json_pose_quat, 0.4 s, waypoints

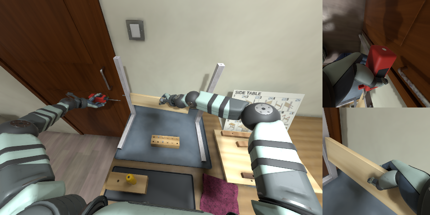R 625 59 196, 5 56 -83, 100 3 9, 8, tips 18 32 104, 20 54 107, 3 51 108, -10 49 102. L 651 480 184, 88 -47 4, -2 5 100, 34, tips 12 -12 106, 22 -56 107, 3 -61 106, -11 -61 102. Base. Head 6 48. Camera 135 11 700, 66 6 -74, 10 -100 0
{"right": {"position": [0.625, 0.059, 0.196], "rotation": [0.179, -0.655, -0.696, -0.232], "gripper": 0.008, "thumb": [0.018, 0.032, 0.104], "index": [0.020, 0.054, 0.107], "middle": [0.003, 0.051, 0.108], "ring": [-0.010, 0.049, 0.102]}, "left": {"position": [0.651, 0.480, 0.184], "rotation": [0.625, 0.587, 0.369, 0.360], "gripper": 0.034, "thumb": [0.012, -0.012, 0.106], "index": [0.022, -0.056, 0.107], "middle": [0.003, -0.061, 0.106], "ring": [-0.011, -0.061, 0.102]}, "base": [0.000, 0.000, 0.000], "head": [0.097, 0.835]}

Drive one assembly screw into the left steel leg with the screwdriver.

{"right": {"position": [0.631, 0.057, 0.196], "rotation": [0.165, -0.637, -0.712, -0.247], "gripper": 0.000, "thumb": [0.020, 0.077, 0.068], "index": [0.014, 0.019, 0.088], "middle": [0.004, 0.036, 0.100], "ring": [-0.010, 0.045, 0.100]}, "left": {"position": [0.654, 0.488, 0.204], "rotation": [0.630, 0.579, 0.350, 0.381], "gripper": 0.019, "thumb": [0.011, -0.029, 0.104], "index": [0.019, -0.041, 0.104], "middle": [0.003, -0.055, 0.105], "ring": [-0.011, -0.055, 0.101]}}
